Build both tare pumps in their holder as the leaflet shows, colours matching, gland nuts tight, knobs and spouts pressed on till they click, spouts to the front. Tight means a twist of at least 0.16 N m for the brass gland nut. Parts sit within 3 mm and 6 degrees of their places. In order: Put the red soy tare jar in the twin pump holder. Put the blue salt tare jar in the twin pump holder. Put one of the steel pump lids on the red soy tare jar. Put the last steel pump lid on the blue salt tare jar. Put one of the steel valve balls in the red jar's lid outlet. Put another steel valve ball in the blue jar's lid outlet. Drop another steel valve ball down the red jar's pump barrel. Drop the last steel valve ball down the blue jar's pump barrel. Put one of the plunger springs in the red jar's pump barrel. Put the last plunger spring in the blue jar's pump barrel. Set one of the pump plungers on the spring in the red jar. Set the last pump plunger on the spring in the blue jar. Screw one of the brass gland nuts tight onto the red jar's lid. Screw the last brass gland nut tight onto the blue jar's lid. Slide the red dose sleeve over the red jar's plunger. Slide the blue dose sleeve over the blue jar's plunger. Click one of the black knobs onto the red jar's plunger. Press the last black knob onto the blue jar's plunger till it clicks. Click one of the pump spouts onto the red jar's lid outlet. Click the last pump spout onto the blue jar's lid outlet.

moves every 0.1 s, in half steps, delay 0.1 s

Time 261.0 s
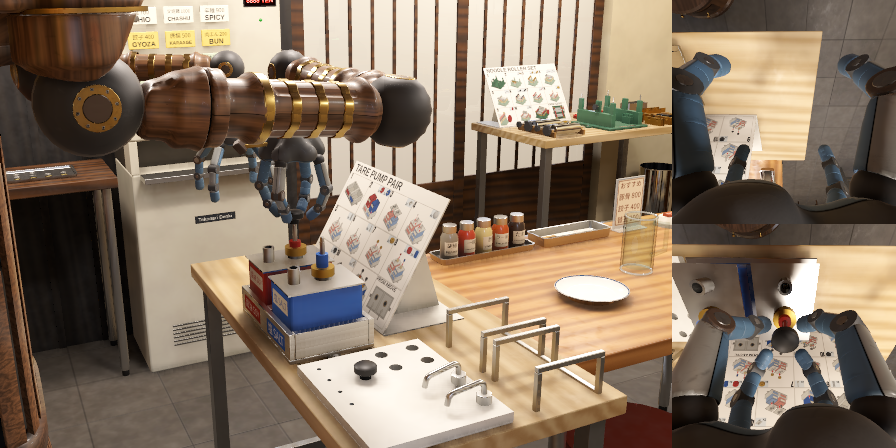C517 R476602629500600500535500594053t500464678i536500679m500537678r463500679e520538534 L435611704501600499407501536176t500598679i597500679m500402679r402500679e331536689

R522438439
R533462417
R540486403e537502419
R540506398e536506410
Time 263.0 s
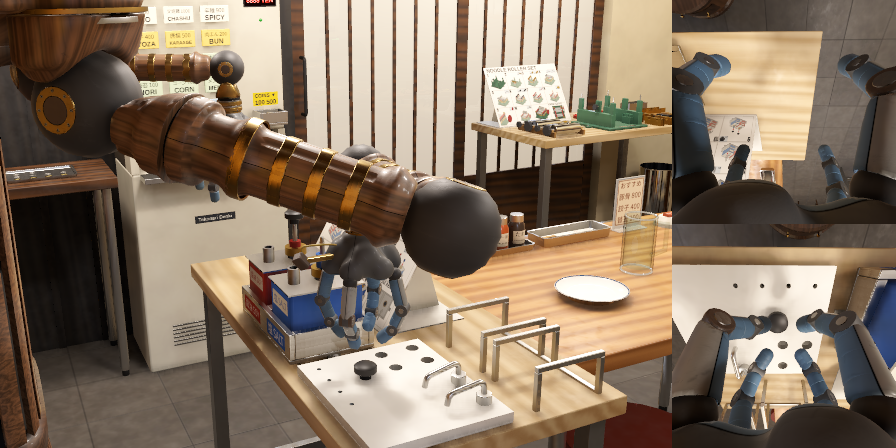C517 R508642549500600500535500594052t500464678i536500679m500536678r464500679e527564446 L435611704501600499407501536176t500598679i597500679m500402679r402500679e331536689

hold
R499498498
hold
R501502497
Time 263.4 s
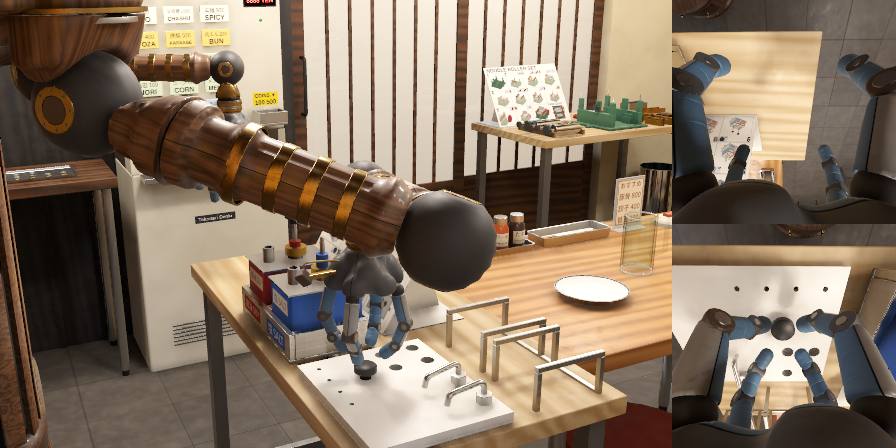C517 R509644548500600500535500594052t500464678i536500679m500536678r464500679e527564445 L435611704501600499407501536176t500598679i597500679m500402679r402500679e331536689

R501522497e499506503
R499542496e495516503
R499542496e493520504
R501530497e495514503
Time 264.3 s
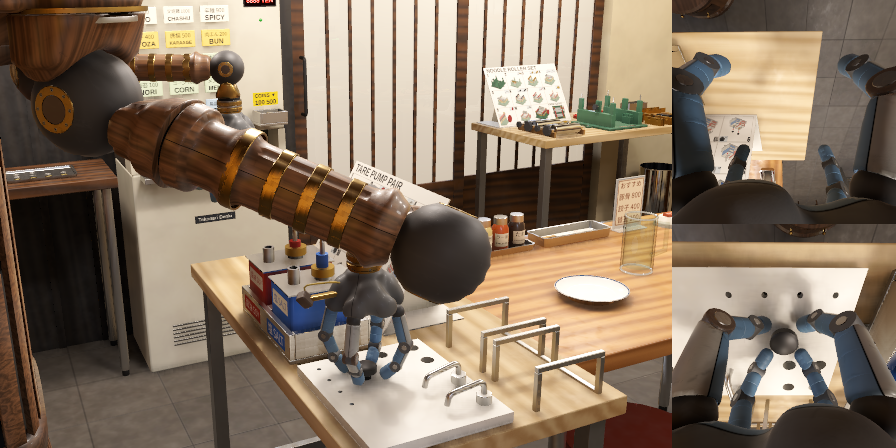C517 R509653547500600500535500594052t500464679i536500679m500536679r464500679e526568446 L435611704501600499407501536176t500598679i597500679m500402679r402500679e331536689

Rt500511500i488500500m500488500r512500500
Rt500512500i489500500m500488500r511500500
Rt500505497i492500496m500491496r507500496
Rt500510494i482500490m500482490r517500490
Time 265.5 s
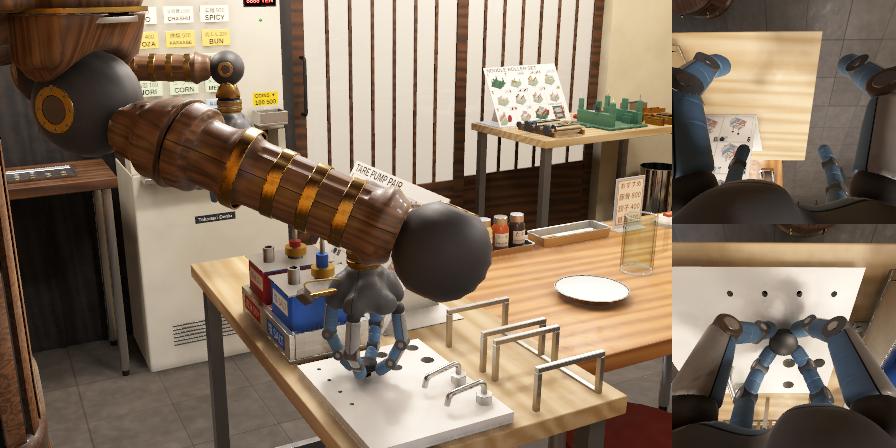C517 R509649548500600500535500594033t500473678i526500678m500526678r473499678e527565446 L435611704501600499407501536176t500598679i597500679m500402679r402500679e331536689

R490410528e524460535
R486408541e526456552
R485410549e525458562
R480414557e522464572
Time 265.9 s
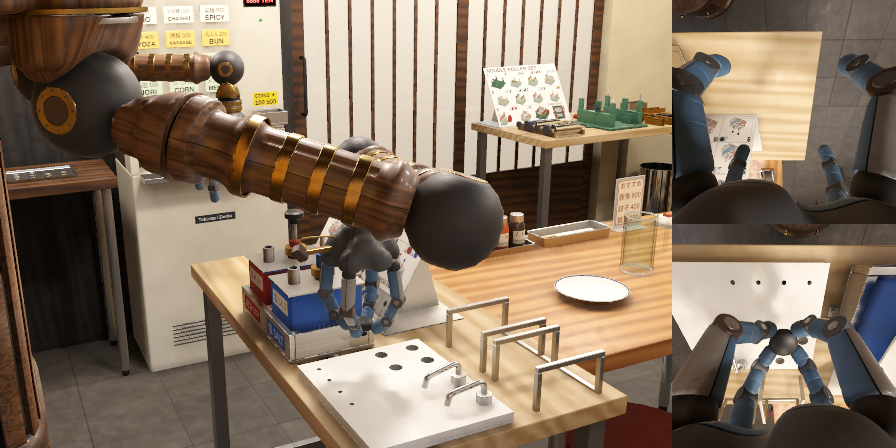C517 R507630555500600500535500594033t500473678i526500678m500526678r473499678e532556455 L435611704501600499407501536176t500598679i597500679m500402679r402500679e331536689

R479420562e519466579
R478424568e517462585
R478428571e513462590
R476434575e508462594
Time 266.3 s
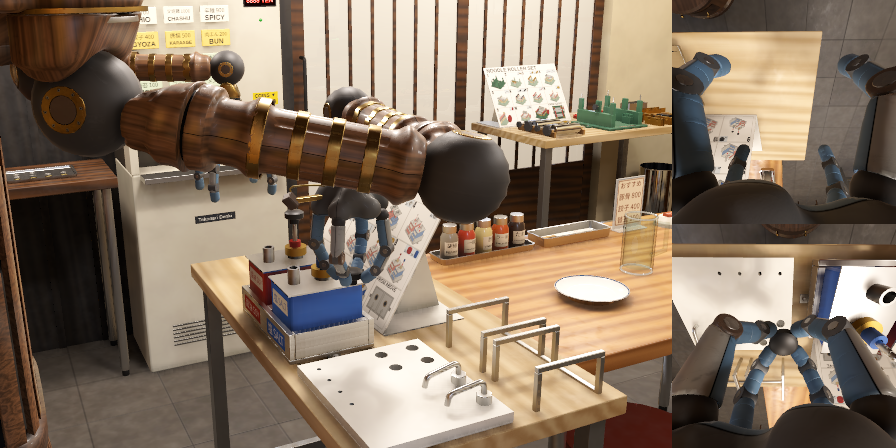C517 R502613570500600500535500594033t500473678i526500678m500526678r473499678e535548473 L435611704501600499407501536176t500598679i597500679m500402679r402500679e331536689

R473440578
R472450584
R473464586
R476486575i474500485r527502484e487490584
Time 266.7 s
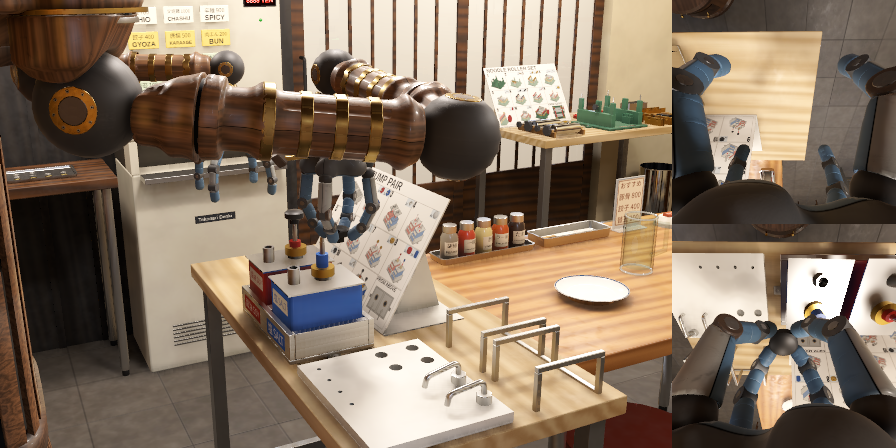C517 R497601588500600500535500594033t500473678i526500678m500526678r473499678e535542494 L435611704501600499407501536176t500598679i597500679m500402679r402500679e331536689

R479504555e488494561
R489508527
R498502504
hold
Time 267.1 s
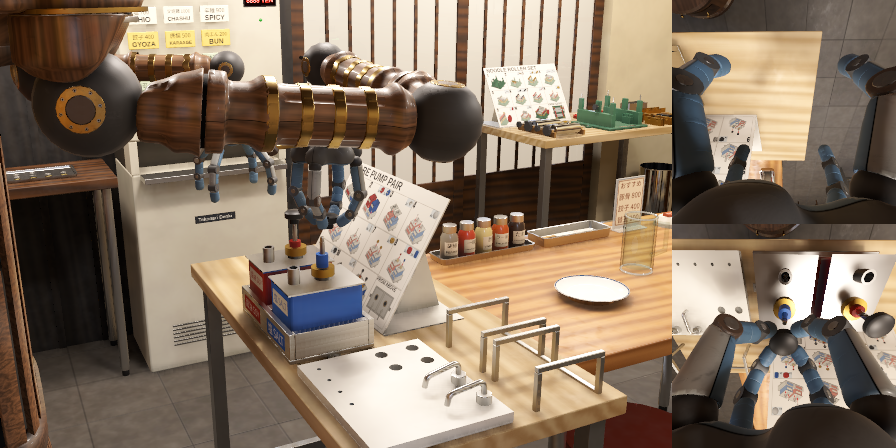C517 R493601599500600500535500594033t500473678i526500678m500526678r473499678e533541502 L435611704501600499407501536176t500598679i597500679m500402679r402500679e331536689

hold
R488502493
R479508490
R482512491
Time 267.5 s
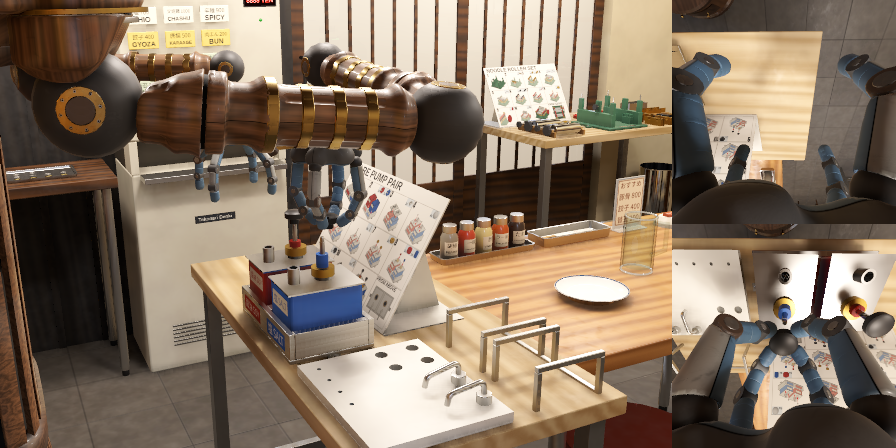C517 R492602598500600500535500594033t500473678i526500678m500526678r473499678e533542502 L435611704501600499407501536176t500598679i597500679m500402679r402500679e331536689

R488514493
R495514496
R498512497
R501508497
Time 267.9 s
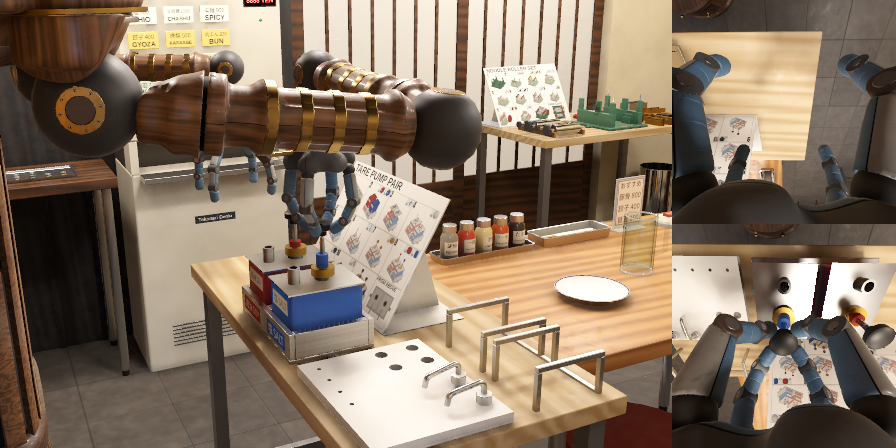C517 R490605597500600500535500594033t500473678i526500678m500526678r473499678e533544502 L435611704501600499407501536176t500598679i597500679m500402679r402500679e331536689

R501506497
hold
R498500497
hold
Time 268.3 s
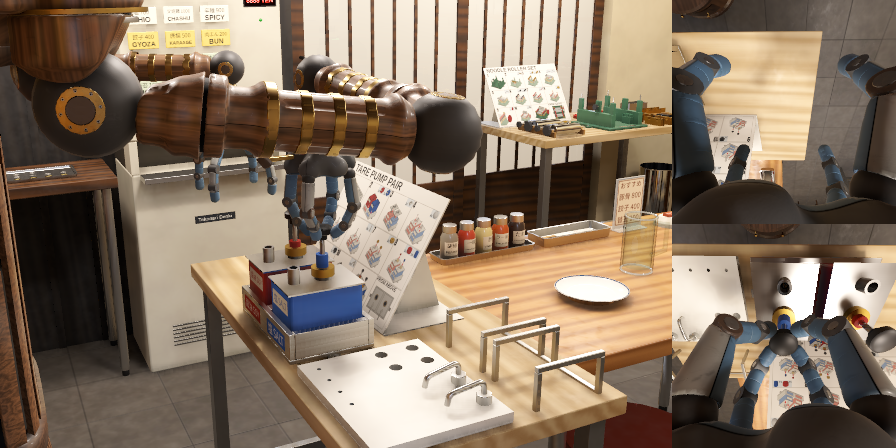C517 R490606597500600500535500594033t500473678i526500678m500526678r473499678e533545502 L435611704501600499407501536176t500598679i597500679m500402679r402500679e331536689

hold
R499504498
R499510498
R498512497
R499510496
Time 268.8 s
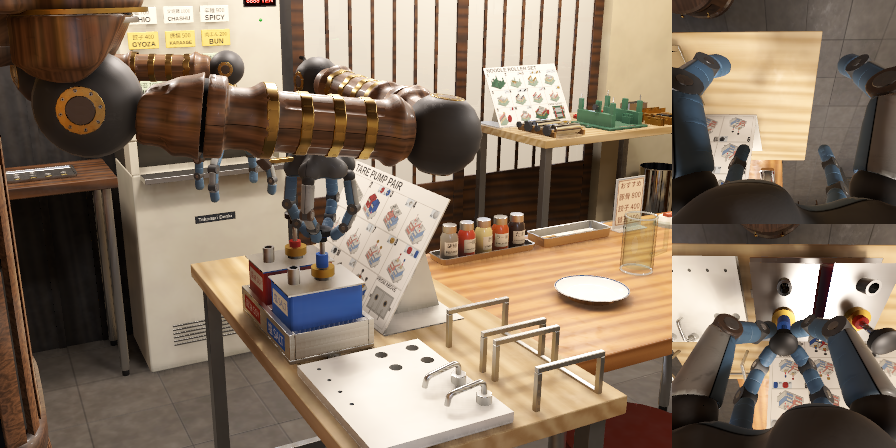C517 R490607597500600500535500594033t500473678i526500678m500526678r473499678e533546502 L435611704501600499407501536176t500598679i597500679m500402679r402500679e331536689

R499512496
R499514498i475500486m499473484r526502485
R499514498
Ri473500485r526501486
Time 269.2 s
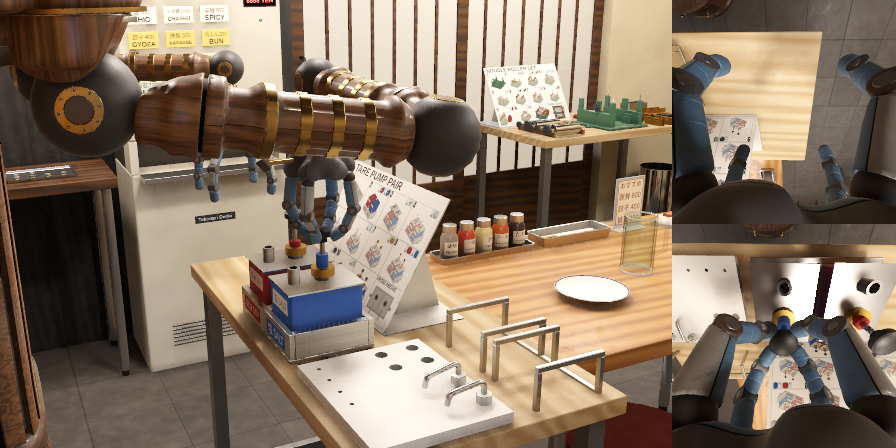C517 R490608597500600501535499594033t500474677i526500678m500526678r473499677e532546502 L435611704501600499407501536176t500598679i597500679m500402679r402500679e331536689

R499504496
R499498496
R498490497
R498484497
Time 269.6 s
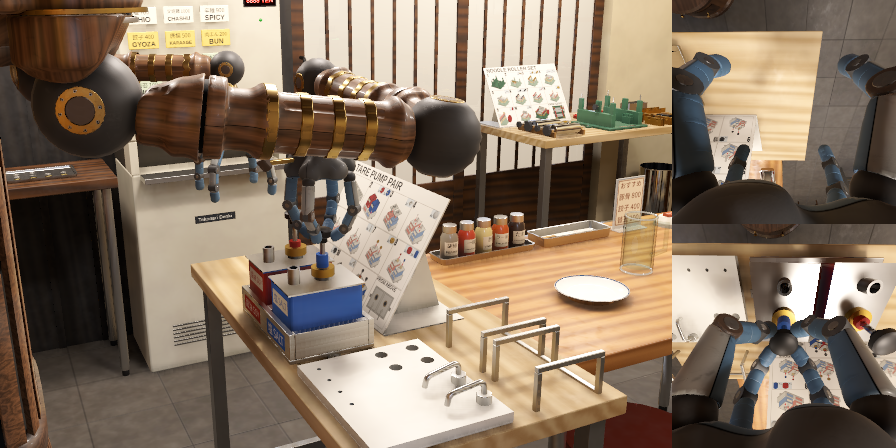C517 R490607597500600500535500594033t500473678i526500678m500526678r473499678e533546502 L435611704501600499407501536176t500598679i597500679m500402679r402500679e331536689

R498486497
hold
hold
hold
R501504497e499496503
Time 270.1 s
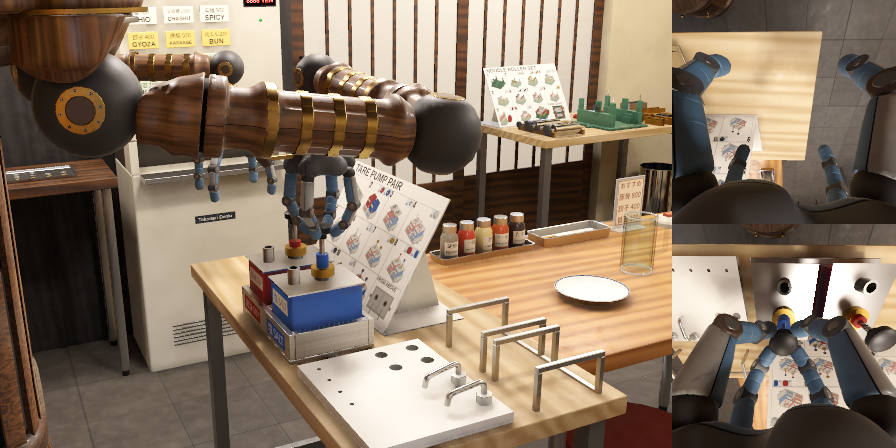C517 R490606597500600500535500594033t500473678i526500678m500526678r473499678e533545502 L435611704501600499407501536176t500598679i597500679m500402679r402500679e331536689

R498510497t500513493i480500489m500479489r521501489
R498506497t500505498i493500497m500493497r507500497
Rt500499500i501500500m500501500r499500500
R501498497t500499500i501500500m500501500r499500500
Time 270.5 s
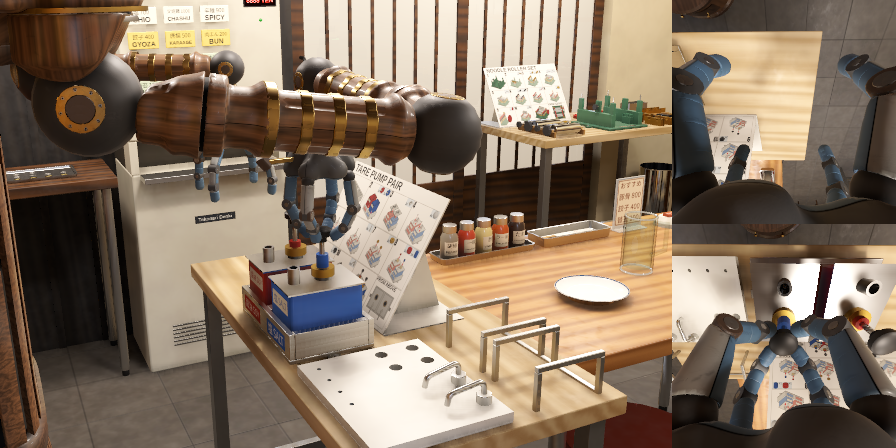C517 R490607597500600500535500594035t500473678i527500678m500527678r472499678e533545502 L435611704501600499407501536176t500598679i597500679m500402679r402500679e331536689

Rt500498500i501500500m500501500r499500500
Rt500498499i502500499m500501499r498500499
Rt500494500i507500500m500506500r495500500
Rt500493500i508500500m500507500r493501500
Rt500495501r495501501
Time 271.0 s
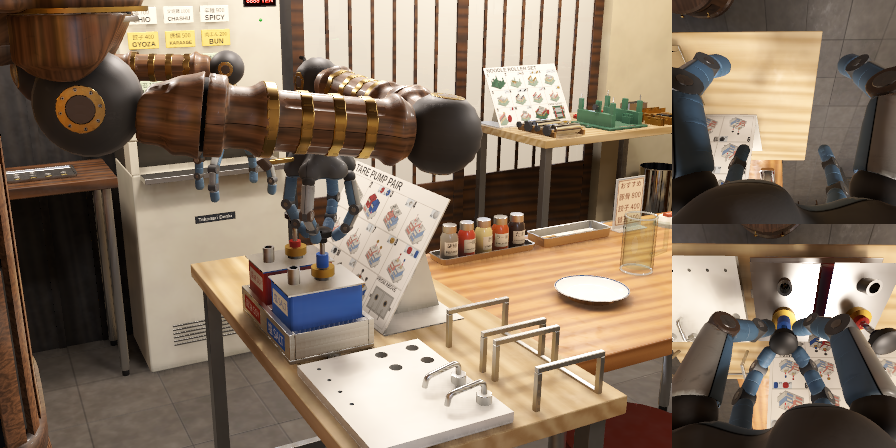C517 R490607597500600500535500594045t500467678i532500678m500532678r468499678e533545502 L435611704501600499407501536176t500598679i597500679m500402679r402500679e331536689

hold
R498494497t500501500i498500500m500497500r502500500
R498468497t500504500i496500500m500496500r505500500
R501442494m500496500
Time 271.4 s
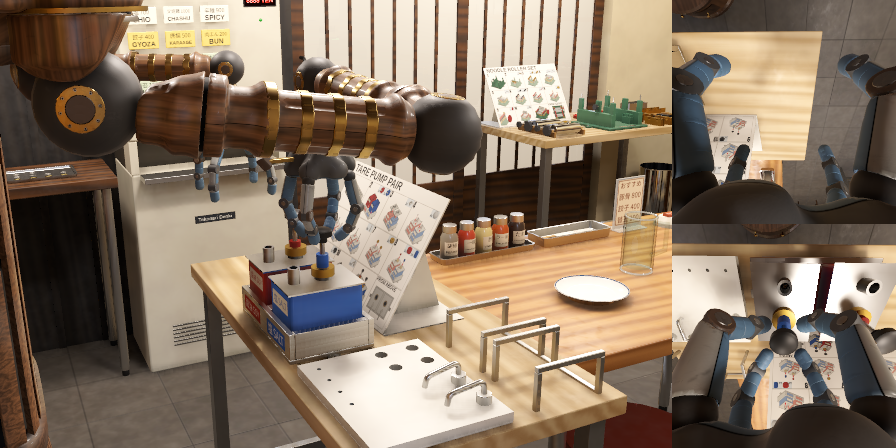C517 R490606597500600500535500594050t500464678i535500678m500534679r465500679e533544502 L435611704501600499407501536176t500598679i597500679m500402679r402500679e331536689

R518438480t500504500i496500500m500497500
R536452461t500504499i494500498m500493498r506500498e510472464
R556484443t500501500i499500500m500499500r501500500e512490436
R568514432t500504499i494500498m500494498r506500498e512510417
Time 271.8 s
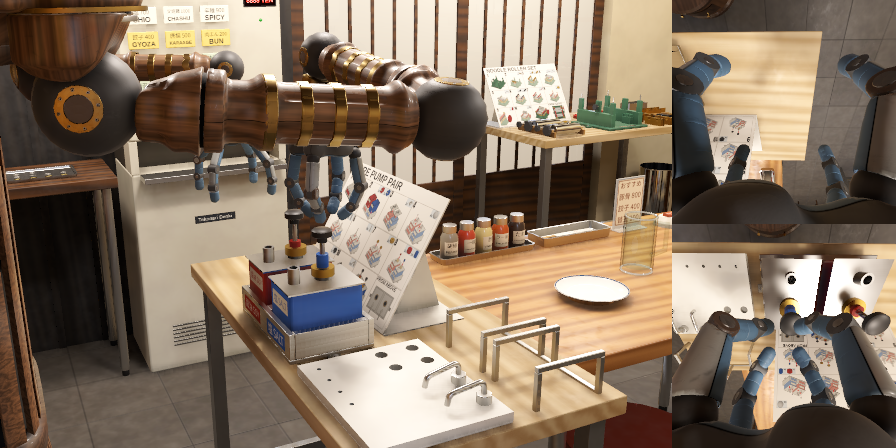C517 R496595592500600501534499594039t500470678i530500678m500529678r471500678e535539493 L435611704501600499407502536176t500598679i597500679m500402679r402500679e331536689

R571534430t500508496i488500494m500488494r513500494e506524416
R568542432t500499501i502500501m500502501r498500501e501528420
R564546435e498526422
R564550435i508500504m500509504e494528424
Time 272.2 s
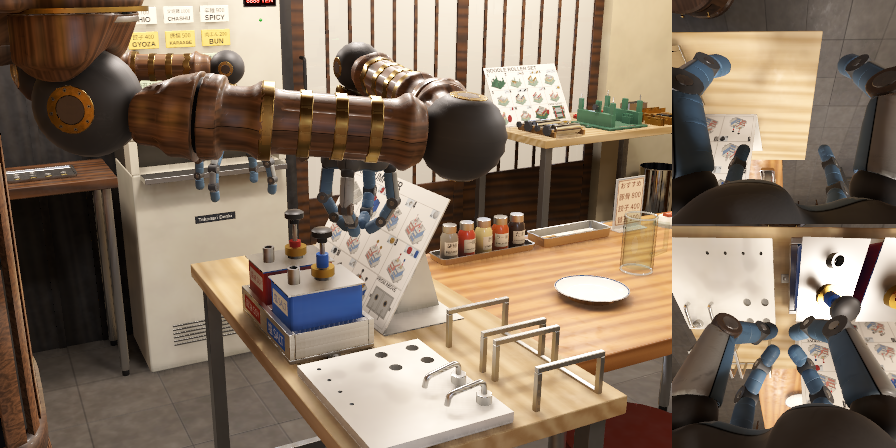C517 R511603577500600501534499594032t500473677i525500676m500524676r476500676e536544474 L435611704501600499407501536176t500598679i597500679m500402679r402500679e331536689

R564552435e492524428
R563554436e490522435
R562556439
R562558439
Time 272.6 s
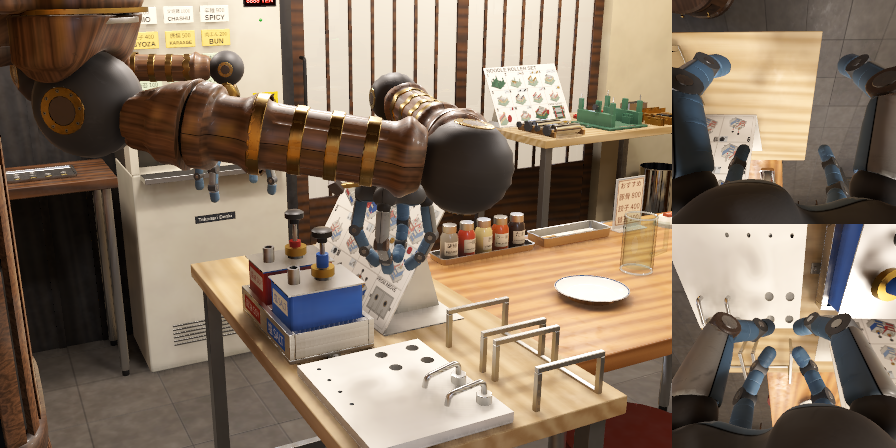C517 R526615564500600500534500594041t500469679i530500678m500530679r470500679e533550457 L435611704501600499407501536176t500598679i597500679m500402679r402500679e331536689

R561560437
R559560441e484522451
R559562441e484520458
R556564443e483522461
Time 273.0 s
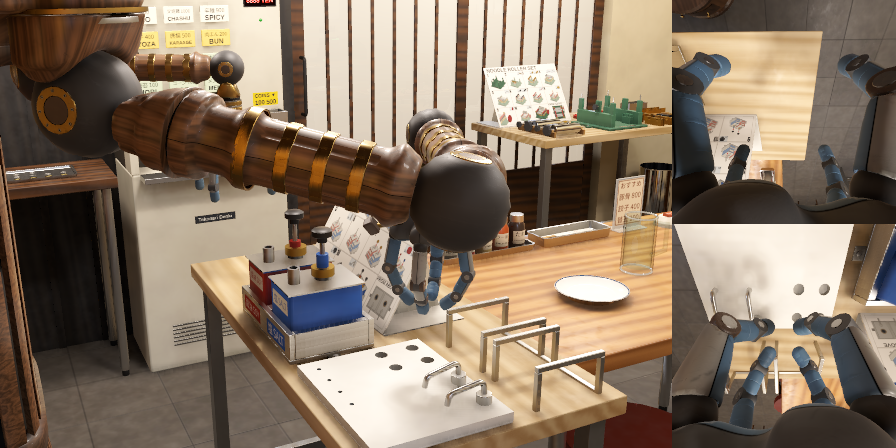C517 R539628551499600500534500594041t500469679i530500679m500530679r470500679e529556445 L435611704501600499407501536176t500598679i597500679m500402679r402500679e331536688

R545556455
R531544467
R515524480499498498500
hold
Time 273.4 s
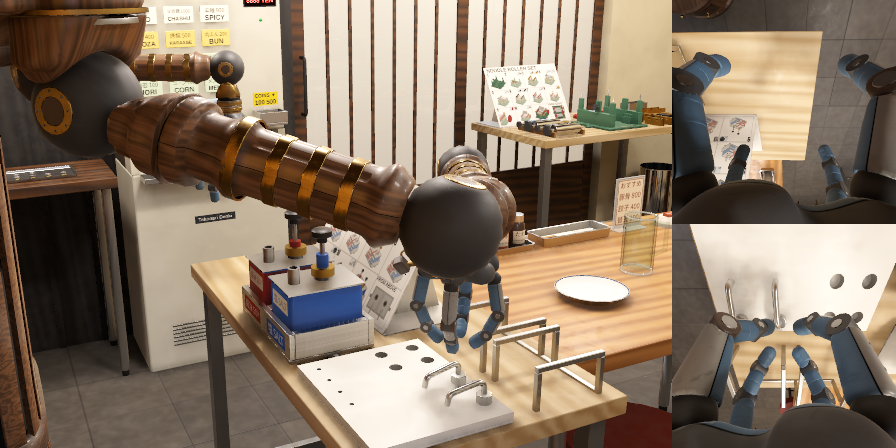C517 R548640542499600500534500594041t500469679i530500679m500530679r470500679e527560440 L435611704501600499407501536176t500598679i597500679m500402679r402500679e331536689

R499498498
hold
R499504498
R499524498502496499500
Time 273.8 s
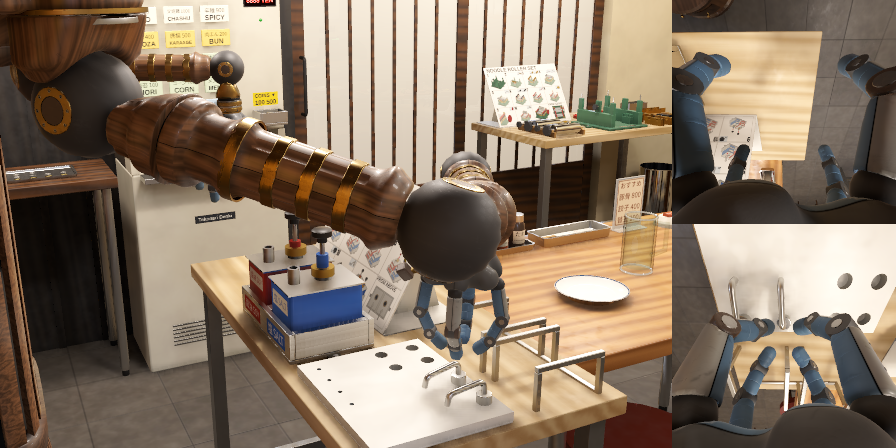C517 R549640542500600500534500594041t500469679i530500679m500530679r470500679e527560440 L435611704501600499407501536176t500598679i597500679m500402679r402500679e331536689

R499546498502492499500
R499554498500490500500
R497550499500490500500e496520512
R499538498e498512508
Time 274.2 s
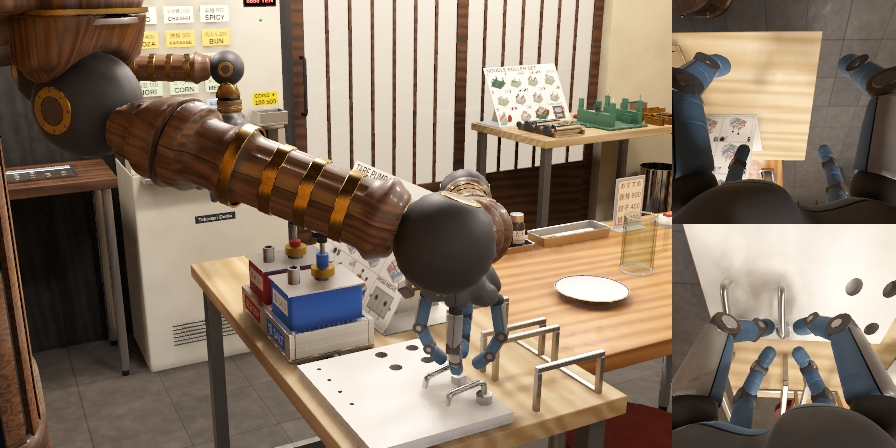C517 R549650542500600500528500596041t500469679i530500679m500530679r470500679e525565442 L435611704501600499407501536176t500598679i597500679m500402679r402500679e331536689

R499526498502496499500
hold
hold
R501502497500500500500t500503500i498500500m500498500r502500500
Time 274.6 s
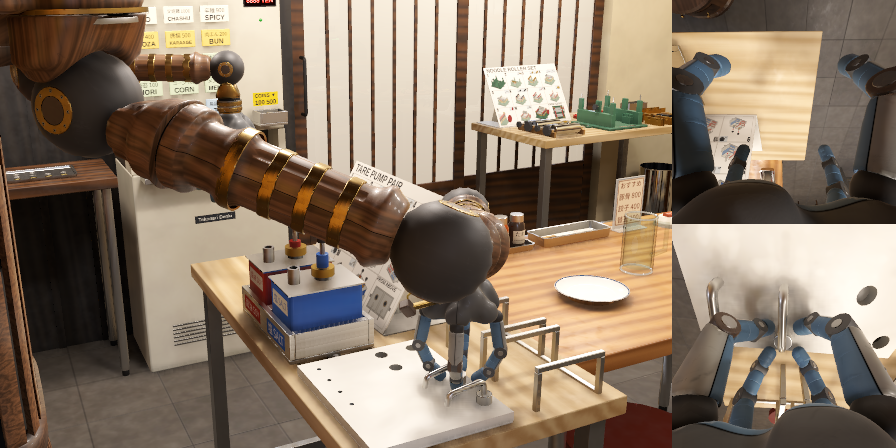C517 R548655542500600500525500597041t500469679i530500679m500530679r470500679e525566442 L435611704501600499407501536176t500598679i597500679m500402679r402500679e331536689

Rt500508500i492500500m500492500r508500500
R499500498t500512500i489500500m500488500r512500500
Rt500511500i488500500m500488500r512500500
Rt500504498i494500497m500494497r506500497
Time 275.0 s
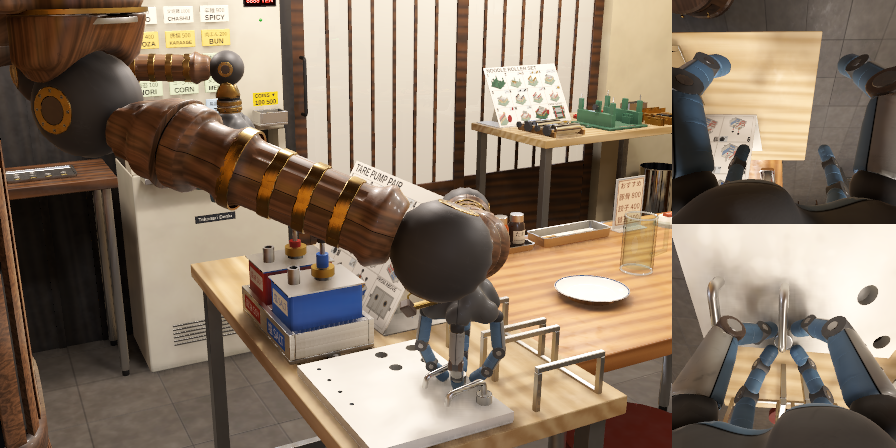C517 R549655542500600500525500597024t500479679i523500679m500522679r478500679e525566442 L435611704501600499407501536176t500598679i597500679m500402679r402500679e331536689

Rt500508494i488500492m500488492r511500492
Rt500514491i480500487m500480487r519500487
Rt500514492i479500488m500480488
Ri480500489
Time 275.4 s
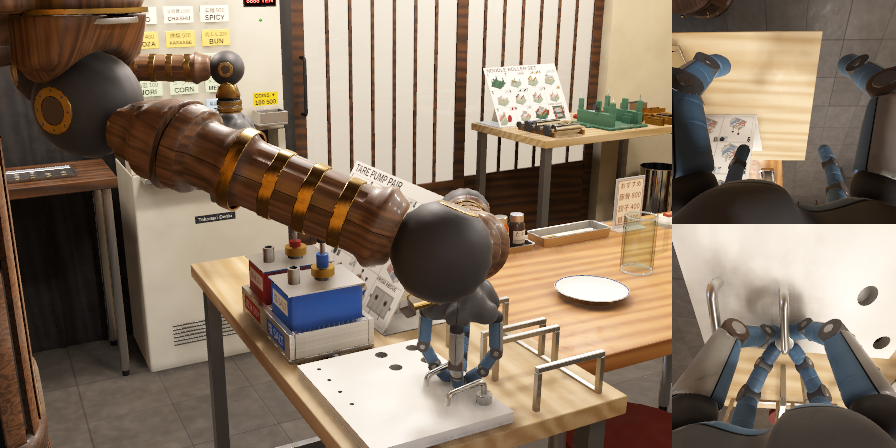C517 R548655542500600500525500597019t500481677i520500677m500520677r481500677e525566442 L435611704501600499407501536176t500598679i597500679m500402679r402500679e331536689

hold
hold
hold
R499494498
R499480498
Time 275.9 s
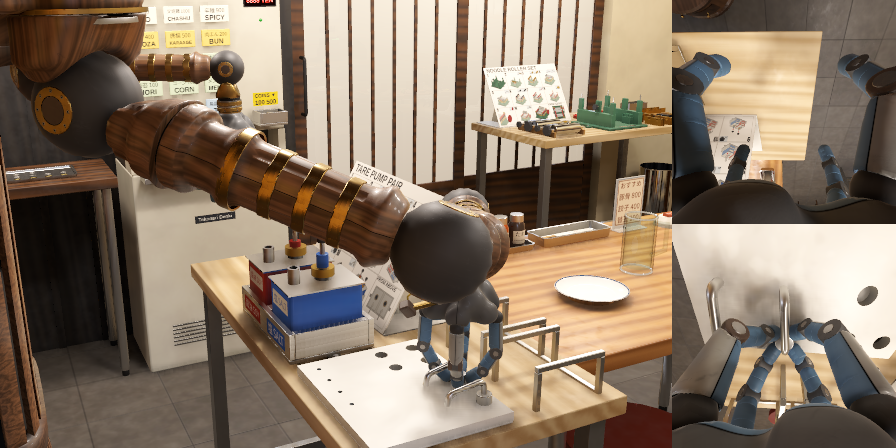C517 R548655542500600500525500597019t500481677i520500677m500520677r481500677e525566442 L435611704501600499407501536176t500598679i597500679m500402679r402500679e331536689

R499464498
R497442499
R493424504503502501500e509466496
R482412512504502502500e512462499
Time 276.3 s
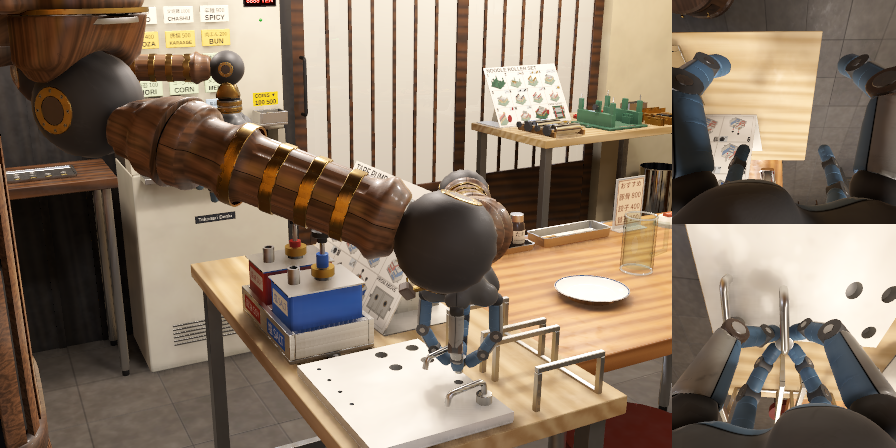C517 R548643543500600501526499597019t500481677i520500677m500520677r481500677e526561440 L435611704501600499407501536176t500598679i597500679m500402679r402500679e331536689

R471408522505502504500e513464508
R462410533505502504500e514468517
R455414540505502504500e516470528
R447422546e517474536
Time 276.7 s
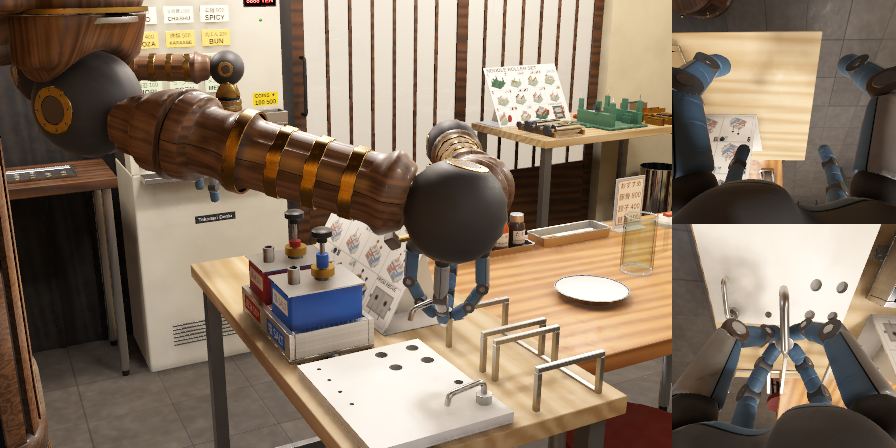C517 R540623550498600505527496596019t500481677i520500677m500520677r481500677e529553443 L435611704501600499407501536176t500598679i597500679m500402679r402500679e331536689

R443430551504502502500i481499489m502481489e518476544
R438436554505502504500e516480549
R434442557505502504500e517482556
R434446559505502504500e515484562
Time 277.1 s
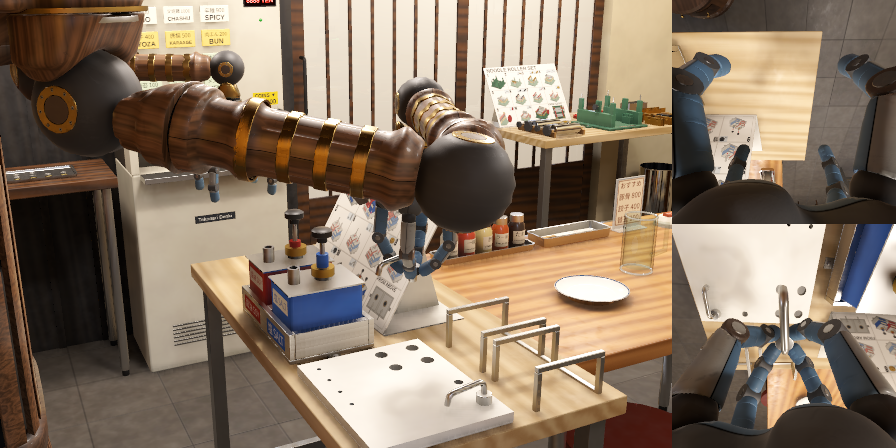C517 R527609563497600508529493595019t500481677i520500677m500520677r481500677e533548453 L435611704501600499407501536176t500598679i597500679m500402679r402500679e331536689

R432450560505500504500e514486563
R431456562505500504500e512488567
R426460562505502504500e509490574
R426464565507502503500e507488578
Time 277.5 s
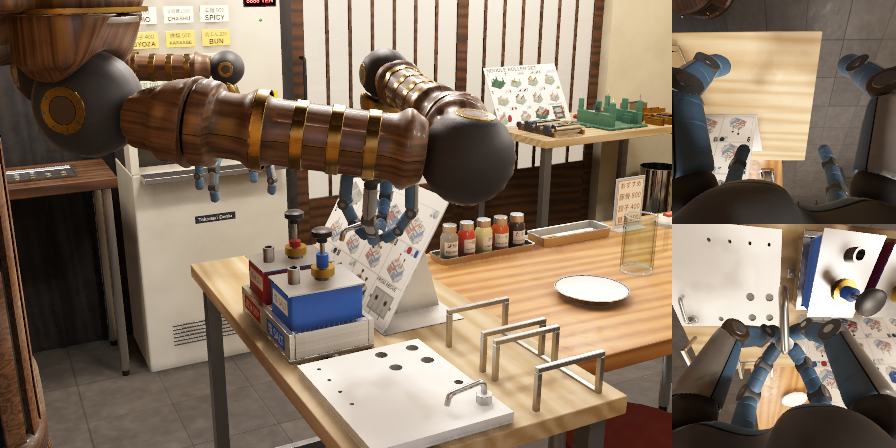C517 R511599577495599511530491595019t500481677i520500677m500520677r481500677e536544468 L435611704501600499407501536176t500598679i597500679m500402679r402500679e331536689

R426468565507502503500
R426474565505502504500
R424478566505502504500
R423484569507502503500e492496585
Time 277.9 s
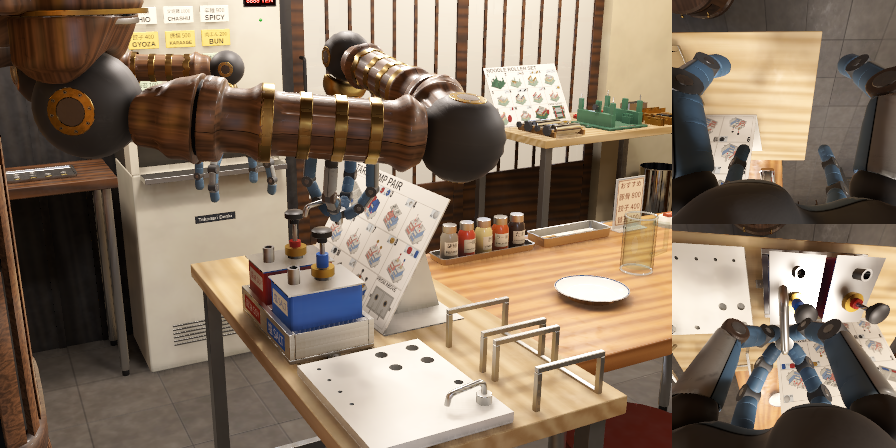C517 R495593592493599514532489594019t500481677i520500677m500520677r481500677e536543486 L435611704501600499407501536176t500598679i597500679m500402679r402500679e331536689

R423490569e490498584
R422498567507502503500e483502586
R421506566e482508580
R426518565507502503500e476512582
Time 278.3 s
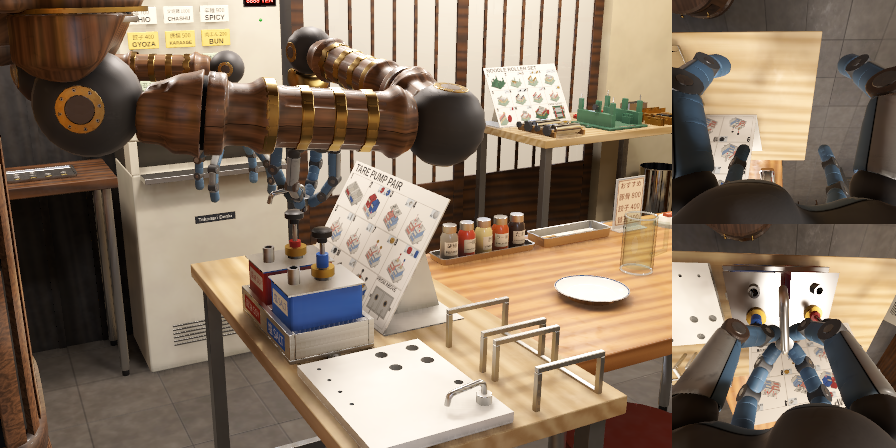C517 R478593608492598518534486593019t500481677i520500677m500520677r481500677e532542505 L435611704501600499407501536176t500598679i597500679m500402679r402500679e331536689

R429532563507502503500r517500491
R438552554507502503500
R450568541507500503500
R470570523507500503500e486546515
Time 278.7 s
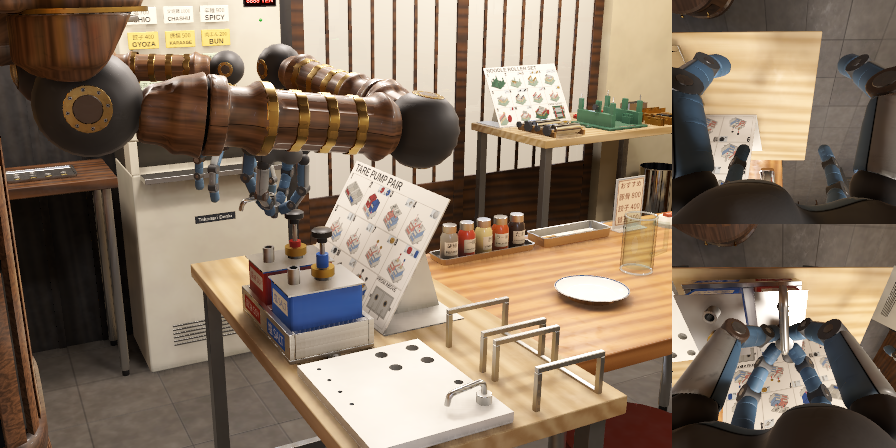C517 R464604621491597521535484592019t500481677i520500677m500520677r481500677e526549519 L435611704501600499407501536176t500598679i597500679m500402679r402500679e331536689

R488560508e493536500
R499534498
hold
R499500496
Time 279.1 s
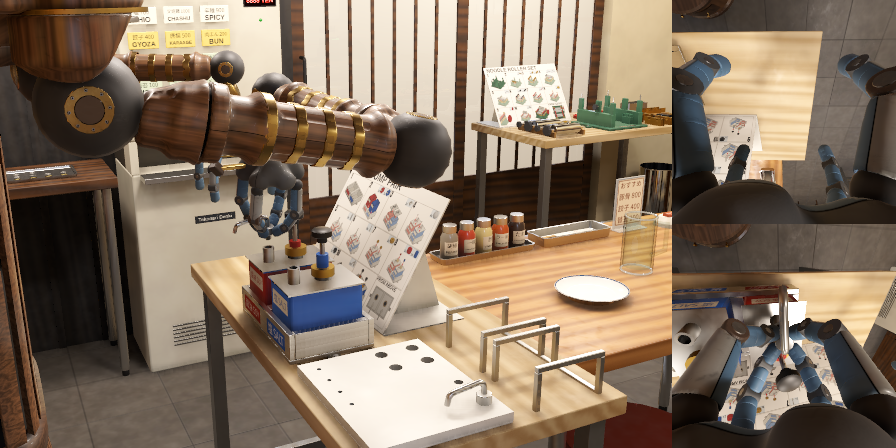C517 R462612622490597522535482592019t500481677i520500677m500520677r481500677e525554519 L435611704501600499407501536176t500598679i597500679m500402679r402500679e331536689

hold
hold
hold
R499508496500504500500
R499518496500506500500
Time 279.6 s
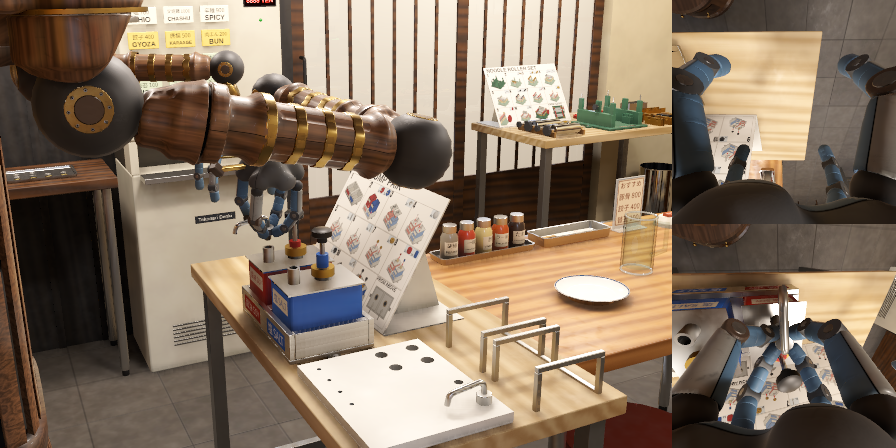C517 R462613622490597523536482592019t500481677i520500677m500520677r481500677e525555518 L435611704501600499407501536176t500598679i597500679m500402679r402500679e331536689

R499516496
R499510496
R499504496
R499502496
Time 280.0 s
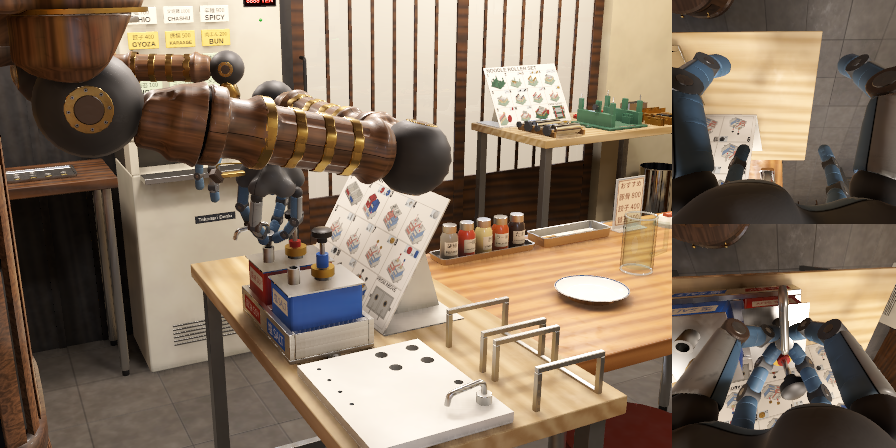C517 R462616621490597523538482591019t500481677i520500677m500520677r481500677e525557518 L435611704501600499407501536176t500598679i597500679m500402679r402500679e331536689

R499500496493500497500
R499498498487500495500
R497498502483500492500t500514492i480498489
R495500503482500491500
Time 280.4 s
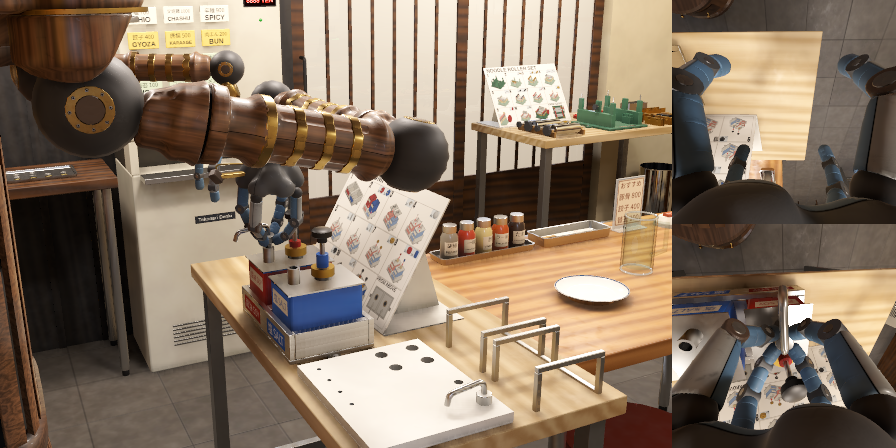C517 R463617621493598516537487592019t500481677i520500677m500520677r481500677e523554524 L435611704501600499407501536176t500598679i597500679m500402679r402500679e331536689

R495502503482500491500e476470557
R496502505482500491500
R497502502487500495500
R497504499492500496500
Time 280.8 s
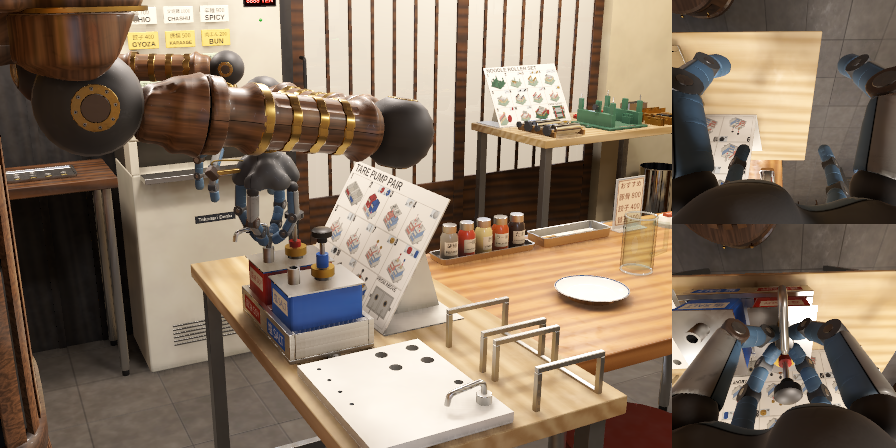C517 R462617623499600503537498593019t500481677i520499677m500520677r481500677e519549533 L435611704501600499407501536176t500598679i597500679m500402679r402500679e331536689

R499502498
hold
hold
R499506498
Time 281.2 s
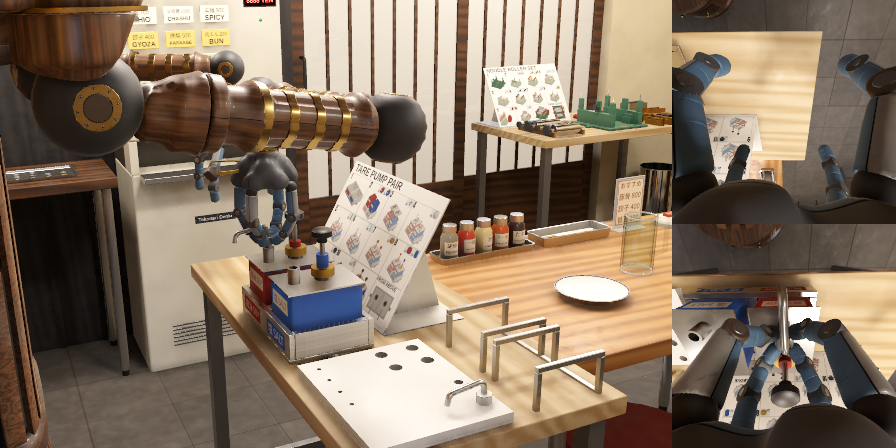C517 R462618623501600501537499593019t500481677i520499678m500520677r481500677e518548535 L435611704501600499407501536176t500598679i597500679m500402679r402500679e331536689

R499512498
R498514497
R498510497
R498512497
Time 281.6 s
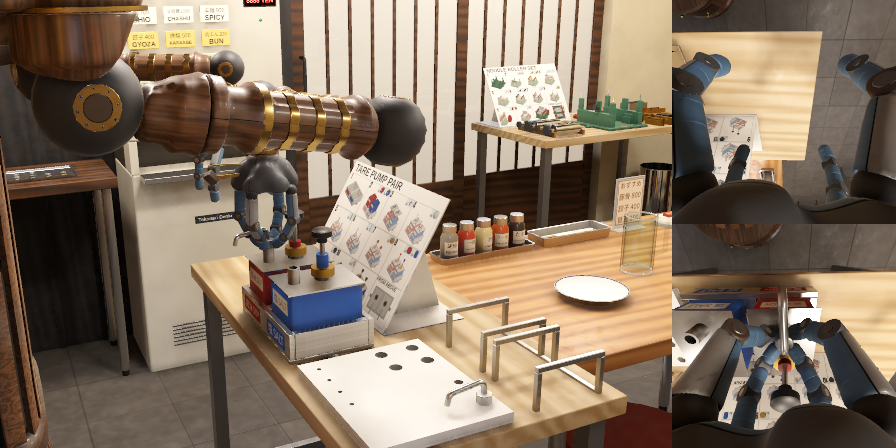C517 R462620623501600501537499593019t500481677i520499677m500520677r481500677e518549535 L435611704501600499407501536176t500598679i597500679m500402679r402500679e331536689

R498512497
R498512497
R498510497
R498504497i481499489r517498490
R498498497
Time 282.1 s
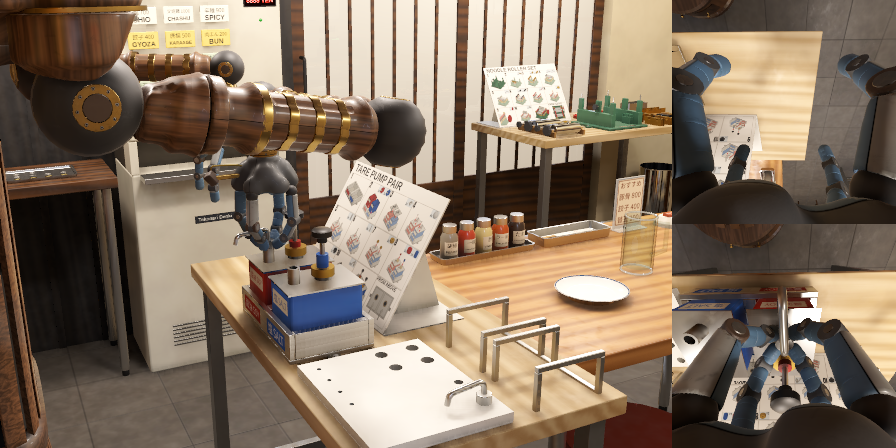C517 R462620623501600501537499593019t500481677i520500677m500520677r481500677e518550534 L435611704501600499407501536176t500598679i597500679m500402679r402500679e331536689

R498496497
R498494497
hold
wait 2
R498496497500500500500t500511494i485499492m501485492r513499493
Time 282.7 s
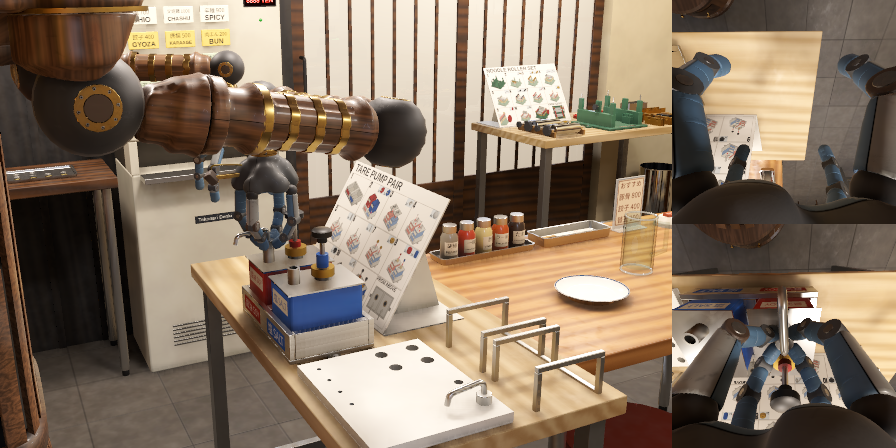C517 R462620623500600500537500593019t500481677i520500677m500520678r481500678e518550534 L435611704501600499407501536176t500598679i597500679m500402679r402500679e331536689

Rt500504498i495500498m500495498r504500498
Rt500499500i501500500m500501500r499500500
Rt500499500i501500500r499500500
Rt500498499i502500499m500501499r499500499
Rt500498499i502500499m500502499r498500499
Rt500494500i506500500m500506500r494500500
